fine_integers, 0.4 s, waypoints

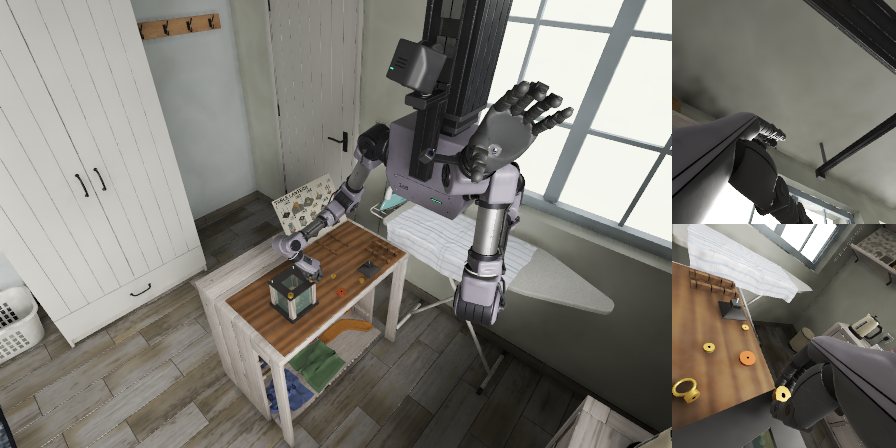R 239 -361 177, 0 0 -100, -64 77 0, 16, tips 15 30 124, 22 60 125, 5 61 125, -12 43 56, -28 40 51. L 512 331 1127, 86 44 25, 36 -18 -91, 96, tips 15 12 123, 26 -105 124, 5 -106 125, -16 -106 122, -40 -102 103. Base. Camera 979 482 1322, -58 -55 -61, -69 72 0
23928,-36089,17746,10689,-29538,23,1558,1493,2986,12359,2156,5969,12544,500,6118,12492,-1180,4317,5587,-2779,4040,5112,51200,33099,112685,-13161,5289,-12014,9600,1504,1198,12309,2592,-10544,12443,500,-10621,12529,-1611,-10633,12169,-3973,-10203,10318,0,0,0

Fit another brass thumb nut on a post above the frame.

23890,-36041,17644,7876,-30407,23,67,1759,4945,11679,2062,4929,12126,500,5100,12059,-1172,4326,5590,-2760,4051,5113,51202,33093,112675,-13164,5289,-12017,9600,1500,1195,12309,2592,-10541,12444,500,-10617,12531,-1612,-10632,12169,-3972,-10201,10319,1,5,-1
